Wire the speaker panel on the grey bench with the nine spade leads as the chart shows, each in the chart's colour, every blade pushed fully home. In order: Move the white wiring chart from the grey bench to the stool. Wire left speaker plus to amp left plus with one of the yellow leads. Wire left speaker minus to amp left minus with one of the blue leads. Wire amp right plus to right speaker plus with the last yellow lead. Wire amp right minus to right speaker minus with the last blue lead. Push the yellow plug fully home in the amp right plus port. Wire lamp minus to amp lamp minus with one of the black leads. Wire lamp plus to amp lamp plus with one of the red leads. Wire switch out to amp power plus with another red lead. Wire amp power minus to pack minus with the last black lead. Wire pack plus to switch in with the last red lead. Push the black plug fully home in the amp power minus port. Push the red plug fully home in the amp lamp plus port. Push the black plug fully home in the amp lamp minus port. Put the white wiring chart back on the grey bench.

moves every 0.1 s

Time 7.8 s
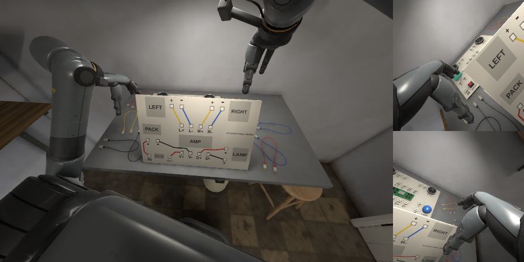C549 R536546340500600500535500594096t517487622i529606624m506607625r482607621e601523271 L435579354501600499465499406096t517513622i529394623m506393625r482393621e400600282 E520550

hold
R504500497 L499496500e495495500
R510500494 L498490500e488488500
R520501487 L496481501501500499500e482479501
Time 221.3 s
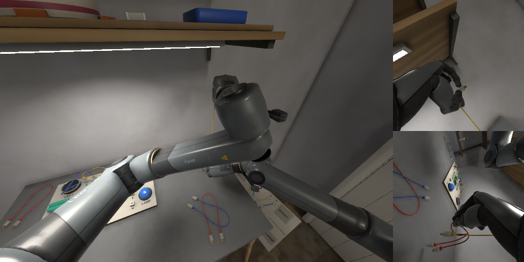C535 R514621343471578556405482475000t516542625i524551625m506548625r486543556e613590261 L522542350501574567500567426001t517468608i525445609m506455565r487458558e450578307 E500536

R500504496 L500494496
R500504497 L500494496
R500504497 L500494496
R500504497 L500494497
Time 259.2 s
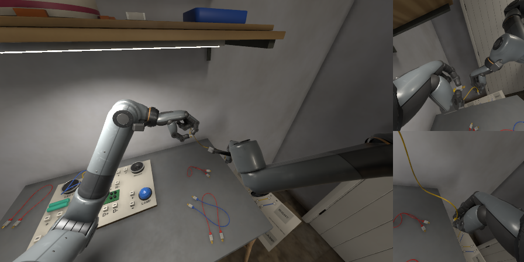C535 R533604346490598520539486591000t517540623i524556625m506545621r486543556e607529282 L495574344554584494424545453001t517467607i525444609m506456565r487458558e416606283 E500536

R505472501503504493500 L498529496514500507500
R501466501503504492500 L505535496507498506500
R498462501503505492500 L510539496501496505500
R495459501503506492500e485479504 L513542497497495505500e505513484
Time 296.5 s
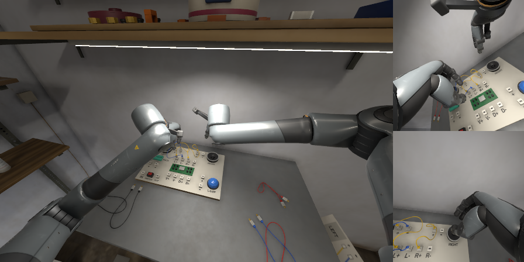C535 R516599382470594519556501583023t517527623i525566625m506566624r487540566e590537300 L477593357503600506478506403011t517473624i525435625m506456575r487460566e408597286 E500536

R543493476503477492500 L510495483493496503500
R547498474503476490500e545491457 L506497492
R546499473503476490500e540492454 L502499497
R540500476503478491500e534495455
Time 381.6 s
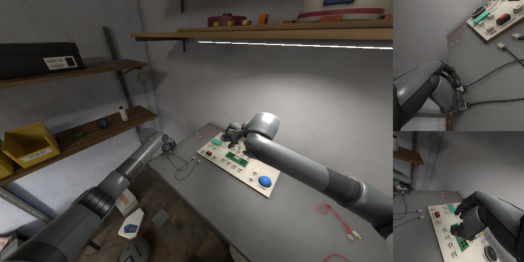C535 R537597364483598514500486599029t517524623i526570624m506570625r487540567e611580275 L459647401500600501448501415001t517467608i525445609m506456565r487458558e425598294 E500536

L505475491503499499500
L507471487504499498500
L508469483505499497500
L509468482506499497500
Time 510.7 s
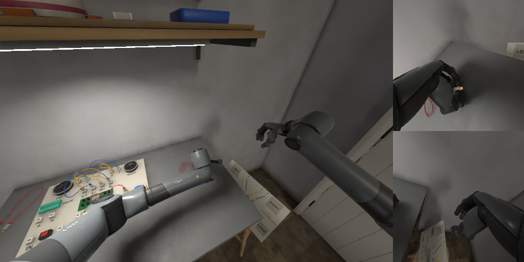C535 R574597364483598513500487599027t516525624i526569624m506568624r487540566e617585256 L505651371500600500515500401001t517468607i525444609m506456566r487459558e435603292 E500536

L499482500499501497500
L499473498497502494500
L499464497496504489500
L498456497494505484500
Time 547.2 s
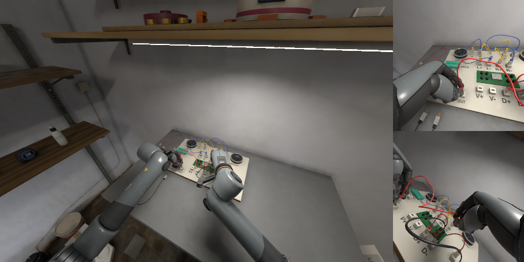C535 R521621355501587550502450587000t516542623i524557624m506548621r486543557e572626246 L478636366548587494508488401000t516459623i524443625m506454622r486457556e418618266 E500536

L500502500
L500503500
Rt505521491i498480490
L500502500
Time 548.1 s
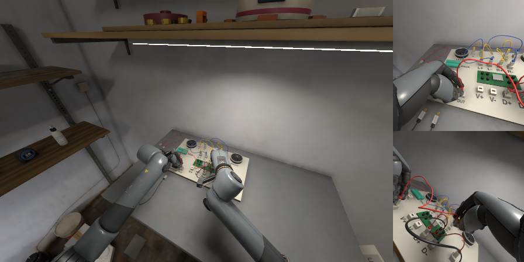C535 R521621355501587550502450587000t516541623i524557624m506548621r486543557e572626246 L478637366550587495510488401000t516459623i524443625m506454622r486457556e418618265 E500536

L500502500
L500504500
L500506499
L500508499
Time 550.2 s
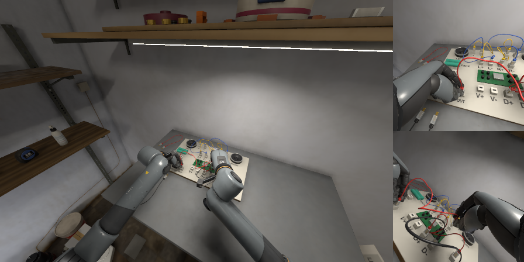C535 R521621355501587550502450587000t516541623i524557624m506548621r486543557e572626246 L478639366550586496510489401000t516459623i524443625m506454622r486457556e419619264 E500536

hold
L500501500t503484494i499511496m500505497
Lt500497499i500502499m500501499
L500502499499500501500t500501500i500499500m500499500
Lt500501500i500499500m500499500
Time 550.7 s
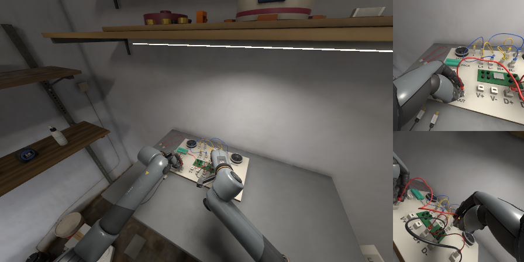C535 R521621355501587550502450587000t516541623i524557624m506548621r486543557e572626246 L478639366550587495510489401000t516460623i524442626m506453622r486457556e419619264 E500536

Lt500502500i500499500m500498500
Lt499502500i500498500m500497500
Lt500507500i501494499m500489501r500501503
Lt500511500i501491499m500485502r500501505
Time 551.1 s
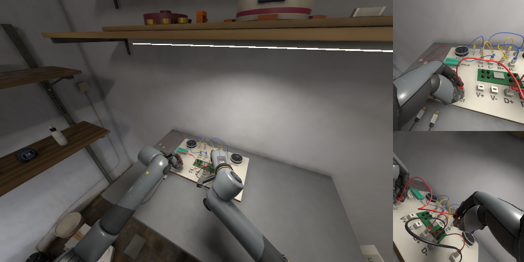C535 R521621355501587550502450587000t516541623i524557624m506548621r486543557e572626246 L478639366549587495510488401007t516465623i525437625m506445623r487458558e419619264 E500536

Li501494499m500487502r500501505
Li500498500m500492501r500501506
Lr500501505
Lr500501504
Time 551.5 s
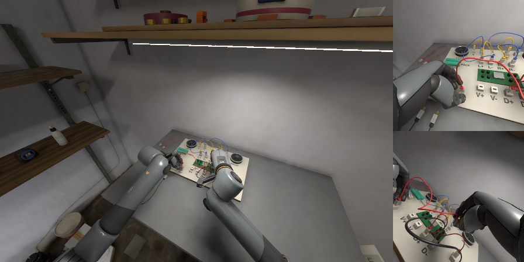C535 R521621355501587550502450587000t516541623i524557624m506548621r486543557e572626246 L478639366549587495510488401022t516472623i525433625m506435624r487459565e419619264 E500536

L499499500
R499499500 L498496500
R498495500499502502500 L496491499
R495489501498506504500 L493484499
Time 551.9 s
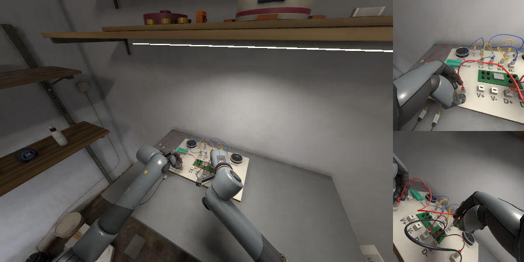C535 R520620355501587549505451587000t516541623i524557624m506548621r486543557e571626246 L477637365549587495510488401022t516473623i525434625m506434624r487460566e418619264 E500536

R492483503496509507500e480501518 L489476499501500500500
R487479505494513510500e480496531 L484467500502501500500
R482477507493516512500e479491541 L482459501504504501500
R478482508492518513500e476488543 L484453505507509503500
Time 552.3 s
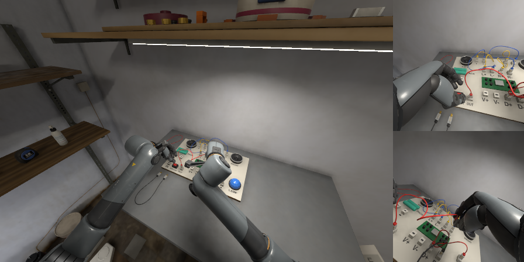C535 R514611358496591542530461587000t516541623i524557624m506548621r486543557e563625258 L471621366548588498507494400022t516473623i525434625m506434624r487460566e414616266 E500536

R476489508491519514500e474486540 L486453510511513504500
R474494509491520514500e472484536 L489458516515516505500
R474499509492520514500e467486526 L492468520517518505500
R475506508492519513500e464489515 L493481523518519506500
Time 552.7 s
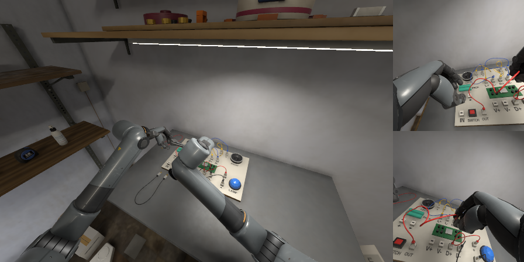C535 R503610361487594533561482577000t516541623i524557624m506548621r486543557e550619273 L466605373542591506481515403022t516473623i525434625m506434624r487460566e408609273 E500536

R477515507492518513500e473490511 L492491525519520506500
R481525506493516512500e487491510 L491498526518520506500
R486534506494514511500e498495507 L492505526518519506500
R491539504496511509500e505498504 L493515523518519505500
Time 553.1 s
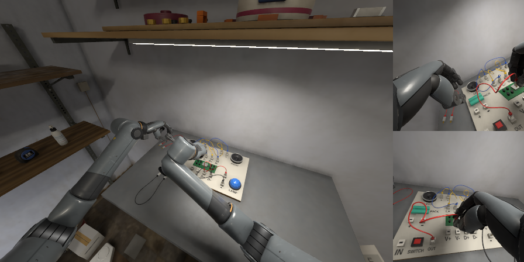C535 R495622364478594528579501561000t516541623i524557624m506548621r486543557e543615277 L463606385538591519452537420022t516473623i525434625m506434624r487460566e405603277 E500536

R495538502497508506500e505502499 L494525519517518505500
R497531501498504503500e502504495 L494531515515515505500
R498523500e501504494 L496532510512512504500
R500514500500500501500e501502496 L498526506509509503500
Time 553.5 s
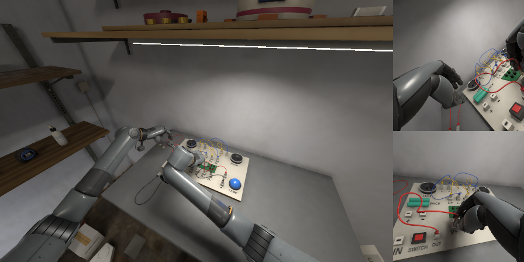C535 R493634364476593527582505557000t516541623i524557624m506548621r486543557e544616276 L461618391538588529435548441022t516473623i525434625m506434624r487460566e407603279 E500536

R501508500 L499517503505505502500
L500507501
L500502499
L500500499500500500500
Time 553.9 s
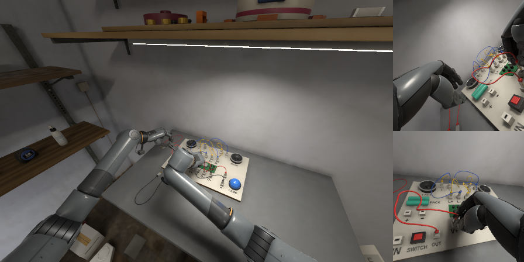C535 R493636364475593527582506557000t516541623i524557624m506548621r486543557e544617275 L461622392538587531433549445022t516473623i525434625m506434624r487460566e407604279 E500536

hold
hold
R501502501499500500500
R502503501498500501500
R502503501498500501500 L500500500
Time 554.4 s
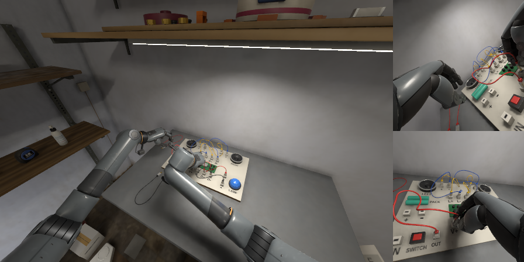C535 R494636364475593525582507557000t516541623i524557624m506548621r486543557e544616275 L461621392538587531433549445022t516473623i525434625m506434624r487460566e407604279 E500536

R502504501498500501500
R501504501
R501503500
R500502500e503499502
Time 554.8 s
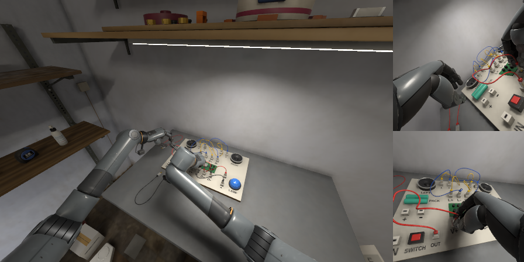C535 R494638365474594524582509557000t516541623i524557624m506548621r486543557e544617275 L461622392538587531433549445022t516473623i525434625m506434624r487460566e407604279 E500536

R500502500e505498504
Re503499503
hold
Rt507522491
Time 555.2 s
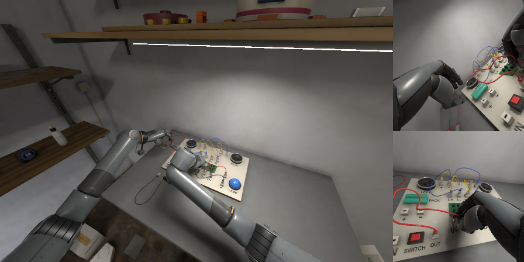C535 R494638365474593524582509557000t516541623i524556624m506548621r486543557e546616276 L461621392538587531433549445022t516473623i525434625m506434624r487460566e407604279 E500536

hold
hold
hold
hold
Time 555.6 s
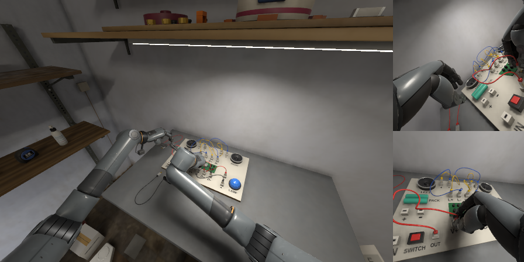C535 R494638365474594524582509557000t516541623i524556624m506547621r486543557e546616276 L461621392538587531433549445022t516473623i525434625m506434624r487460566e407604279 E500536

hold
R500502500499500500500
R500504500e504499503
R500505500499500501500e507498504
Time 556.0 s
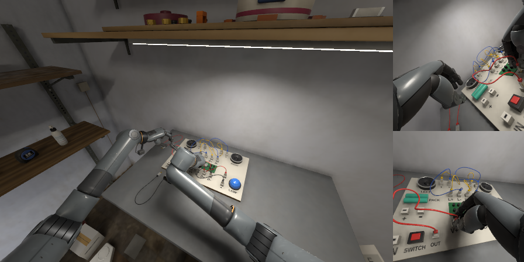C535 R494638365474594523582509556000t516540623i524556624m506547621r486543557e546616277 L461621392538587531433549445022t516473623i525434625m506434624r487460566e407604279 E500536

R501507500e507498504
R500509501e506498504
R500510501498500500500e505498504
R501511500e505498504
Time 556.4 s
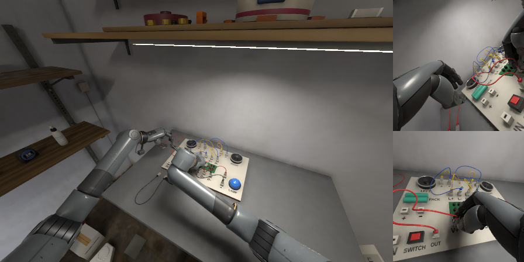C535 R494640365473593523582510556000t516540623i524556624m506547621r486543557e549615279 L460621392538587531433549445022t516473623i525434625m506434624r487460566e407604279 E500536

R501512500498500500500e506499503
R500513501498500500500t504528487i499487496e506498503
R500513501e505498504
R500501501499500500500e499501499
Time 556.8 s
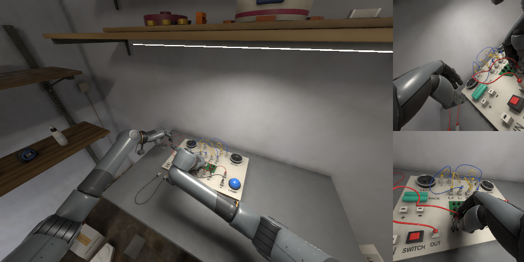C535 R494641366472593523582511556000t516543623i525558625m506548621r486543557e551614281 L460621392538587531433549445022t516473623i525434625m506434624r487460566e407604280 E500536

hold
R500502501499500500500
hold
hold
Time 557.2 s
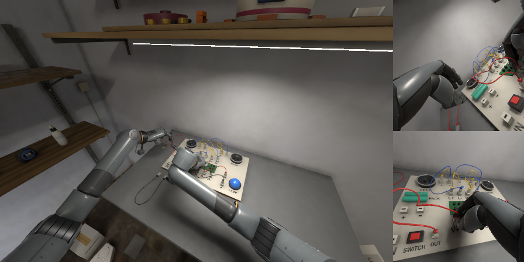C535 R494640365472594522582511556000t516543623i525559625m506548621r486543557e550614280 L460621392538587531433549445022t516473623i525434625m506434624r487460566e407604279 E500536

hold
R500500500
L500501500
hold
hold
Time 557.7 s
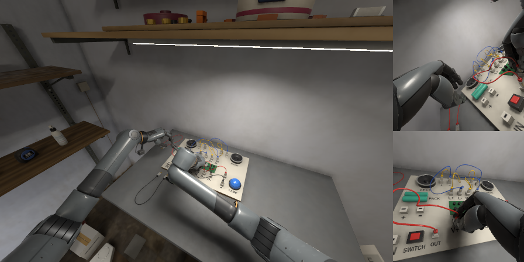C535 R494640365472594522582511556000t516543623i525559625m506548621r486543557e550614280 L460621392538587531433549445022t516473623i525434625m506434624r487460566e407604279 E500536

R500501500i499484493m500493496 L499493498
R501501500499500500500t503517492i499488495m500498498r500499502e504497504 L498485496
R501498498t502500498i500498498m500508501r500498506e507496506 L496476493499499500500
R502494497t501486501i501506500m500516503r500499507e508496506 L494469490498497500500
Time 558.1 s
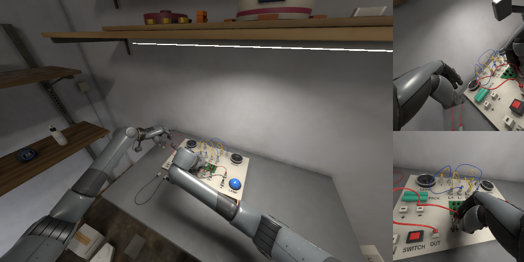C535 R495640364472594521582512556000t516542622i525560625m506553622r487541561e552613281 L459614389538588530433548443022t516473623i525434625m506434624r487460566e405603278 E500536

R504486495t501484501i501507499m500516503r500499506e511495507 L491467486497493500500
R506478491t500484502i501507500r500499505e515492510 L488469481495489500500
R508470487t500493501i500503500e519488513 L486477479492484500500
R508463486t500499500e515489511 L484485480490481500500
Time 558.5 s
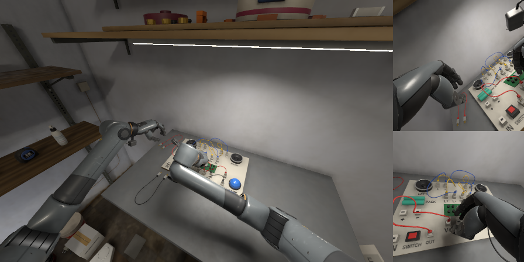C535 R497631361472594521582512556024t517526624i525567625m506566624r487540566e558610285 L454603383532590529443543430022t516473623i525434625m506434624r487460566e399601273 E500536

R507462488e506492508 L485491483490481500500
R505463491e500493508 L487494485491483500500
R502462493e519469526 L487495486492484500500
R502459494499498499500e538437544 L485494484491482500500
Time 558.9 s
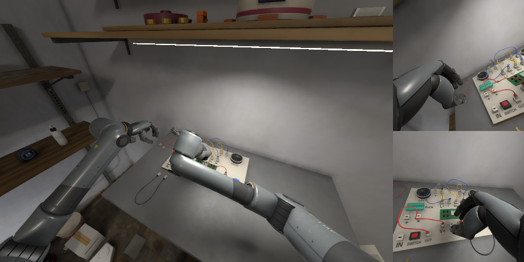C535 R499615357472594521582512556023t517527624i525567625m506566624r487540567e563603291 L448600376525594525465532412022t516473623i525434625m506434624r487460566e396602268 E500536

R504454497499496498500e536427541 L484493481489480500500
R504458500499492498500e524440526 L485493481489480500500
R501467503500486497500e519456513 L486494483490482500500
R502481507500481495500e519466506 L489496488492487500500
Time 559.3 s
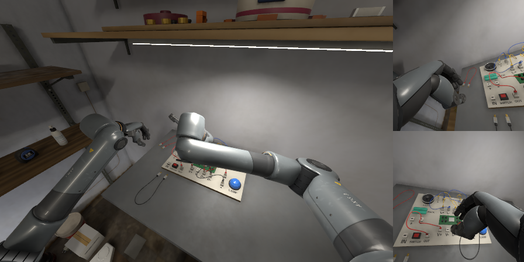C535 R499597357473595517572508569023t517527624i525567625m506566624r487540567e575578304 L440597367519597516494517402022t516473623i525434625m506434624r487460566e395602266 E500536

R504490511500477494500e521476500 L493497493495492500500
R505495512500474494500e521484496 L497499497497496501500
R504496512500473494500
R504497511501473494500
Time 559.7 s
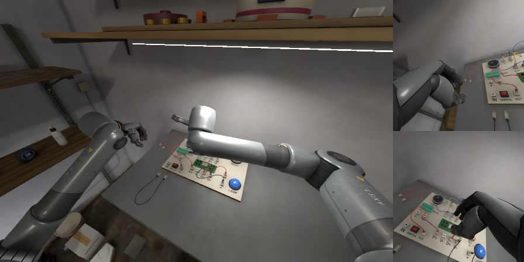C535 R501595361478597508542502591023t517527624i525567625m506566624r487540567e583570303 L438597365517598513500514401022t516473623i525434625m506434624r487460566e394601266 E500536

R504497511501473494500
R504497511501474494500e513498494
R504496512501474494500
R503497512501473494500
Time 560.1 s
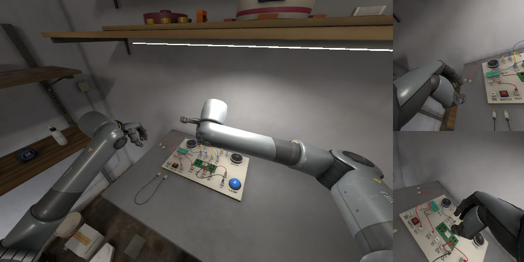C535 R503593366486599501503499600023t517527624i525567625m506566624r487540567e589567300 L438597366517598513500514401022t516473623i525434625m506434624r487460566e394601266 E500536

R504496511501473494500
R504497510501474494500
R504497511501474494500
R503498510501476495500
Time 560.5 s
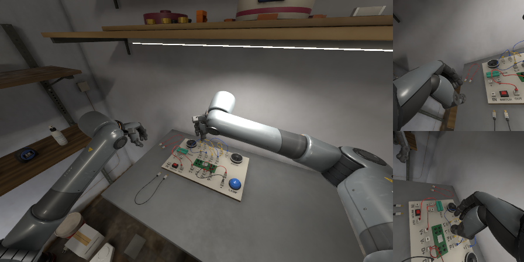C535 R505592371495600499464499593023t517527624i525567625m506566624r487540567e591564300 L438597366517598513499514401022t516473623i525434625m506434624r487460566e394601266 E500536

R502498508501480496500
R502498505500485496500
R501498503500490497500
R501499502
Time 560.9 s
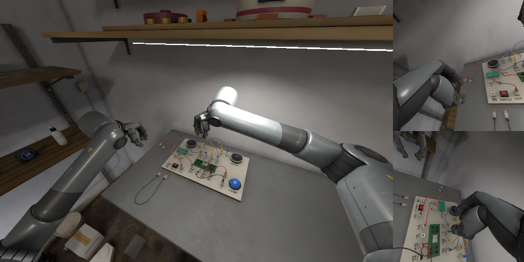C535 R506591373500600498446501584023t517527624i525567625m506566624r487540567e591562300 L438597366517598513499514401022t516473623i525434625m506434624r487460566e394601266 E500536

hold
R500500500500500500500
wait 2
Rt499497501i500505502m500497498
Rt499485502i501517503m500486488
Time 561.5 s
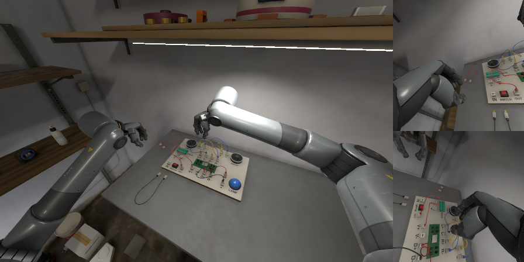C535 R506591373500600499446501584026t517525624i526570626m506564623r487540567e590562301 L438597366517598513499514401022t516473623i525434625m506434624r487460566e394601266 E500536

Rt500472501i503529501m500477470
Rt501466498i503531497m500482459
Rt501474496i502521496m500495469
Rm500499484
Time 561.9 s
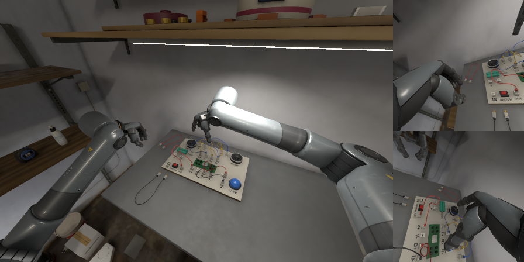C535 R506591373500600499446501584064t517492623i529602625m506544582r487540567e590562301 L438597366517598513499514401022t516473623i525434625m506434624r487460566e394601266 E500536

Rm500499494
Rm500499496
hold
hold
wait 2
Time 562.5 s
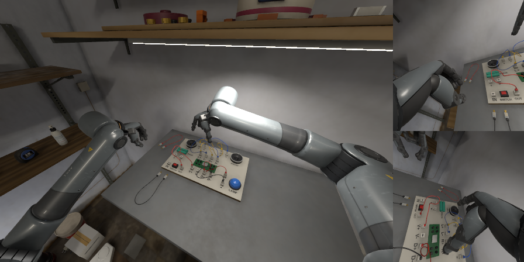C535 R506591373500600499446501584071t517487622i529605624m506544575r487540567e590562301 L438597366517598513499514401022t516473623i525434625m506434624r487460566e394601266 E500536

Re498507500
Re494519500
Re489529500
R500500500e486532499
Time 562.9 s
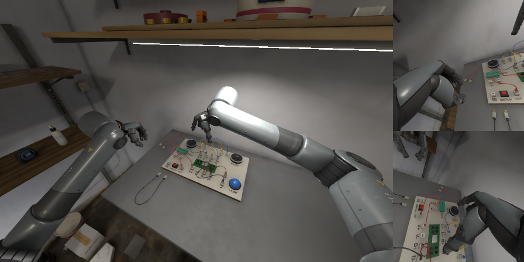C535 R506591373500600498446501584071t517487622i529605624m506544575r487540567e588569301 L438597366517598513499514401022t516473623i525434625m506434624r487460566e394601266 E500536

Re483533498
Re485526498
hold
hold
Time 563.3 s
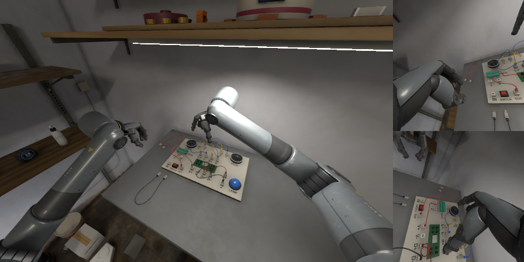C535 R506592373500600498446501584071t517487622i529605624m506544575r487540567e582579300 L438597366517598513499514401022t516473623i525434625m506434624r487460566e394601266 E500536

hold
hold
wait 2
B499500502
B495500511
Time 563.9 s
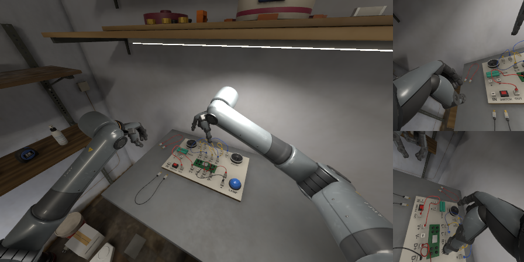C535 R506592373500600498446502584071t517487622i529605624m506544575r487540567e582579300 L438597365517598513499514401022t516473623i525434625m506434624r487460566e394601266 E500536

B488500527
R498498498 L498499498 B481499545
L496498496 B474499559
R496498496 B471498566
